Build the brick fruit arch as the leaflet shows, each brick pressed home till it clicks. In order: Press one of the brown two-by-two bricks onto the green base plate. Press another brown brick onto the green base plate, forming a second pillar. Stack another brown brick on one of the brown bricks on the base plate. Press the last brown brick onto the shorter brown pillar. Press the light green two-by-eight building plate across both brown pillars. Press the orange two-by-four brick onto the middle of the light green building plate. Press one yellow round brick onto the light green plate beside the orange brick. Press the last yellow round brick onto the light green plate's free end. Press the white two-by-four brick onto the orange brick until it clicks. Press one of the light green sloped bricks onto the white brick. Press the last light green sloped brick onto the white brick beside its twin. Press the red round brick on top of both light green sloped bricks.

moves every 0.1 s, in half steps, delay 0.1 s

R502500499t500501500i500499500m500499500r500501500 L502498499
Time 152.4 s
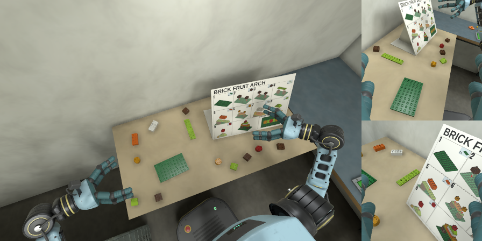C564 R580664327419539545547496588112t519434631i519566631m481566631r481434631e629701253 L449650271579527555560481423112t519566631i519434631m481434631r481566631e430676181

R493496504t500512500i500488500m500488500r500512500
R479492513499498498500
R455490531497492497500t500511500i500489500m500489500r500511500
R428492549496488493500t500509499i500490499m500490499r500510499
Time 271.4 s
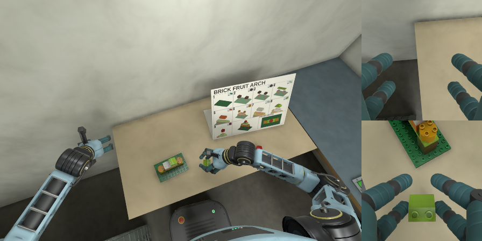C564 R520700295443582502503500600019t519482631i519518631m481522632r481478632e620670264 L413674308487582555597500524064t519540631i519460631m481460631r481540631e402624203

R380438492500468500500
R379438494500468500500m500489497r500511497
R381438494500470503500m500489496r500511496e369492563
R380442492500470503500m500488496r500512496e370484554
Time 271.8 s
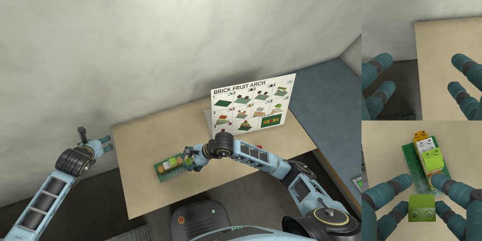C564 R502692294444582492487501599019t519482631i519518631m481522632r481478632e605672274 L413674308487582555597500524064t519540631i519460631m481460631r481540631e402624203

R384454494500472503500m500487496r500513496e376476543
R397482494501474502500m500487496r500513496e393478529
R415512494501476502500m500486495r500514495
R442552494501476502500
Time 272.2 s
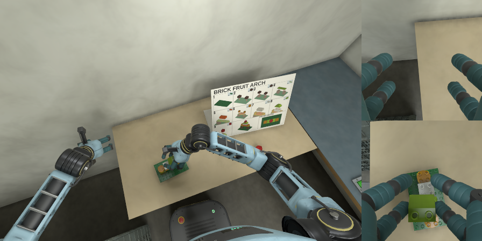C564 R483686293446582483471501596019t519482631i519518631m481521632r481479632e584669282 L413674308487582555597500524064t519540631i519460631m481460631r481540631e402623203

R465580496500478503500m500485495r500515495
R485586497500482503500
R497574500m500484495r500516495
R503548500501494502500m500483494r500516494
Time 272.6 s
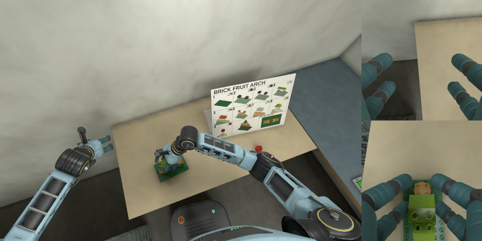C564 R477697292448582476460501591019t519482631i519518631m481521632r481479632e577668282 L413674308487582555597500524064t519540631i519460631m481460631r481540631e402624203

Rr500517494
Rm500482494
Rr500518494
Rm500481493r500518493
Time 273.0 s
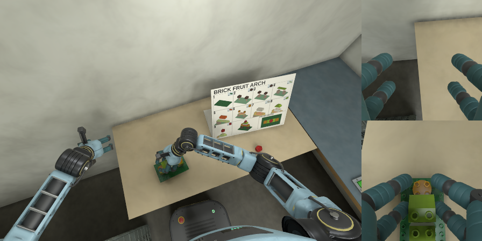C564 R477702292448582476458500591019t519482631i519518631m481521632r481479632e577670281 L413674308487582555597500524064t519540631i519460631m481460631r481540631e402624203

Rr500519493
Rm500480493
Rr500520493
R506500500500502500500m500479492r500520492
R510500502r500521492
R510502502m500478492
R508504501500502500500m500478491r500522491
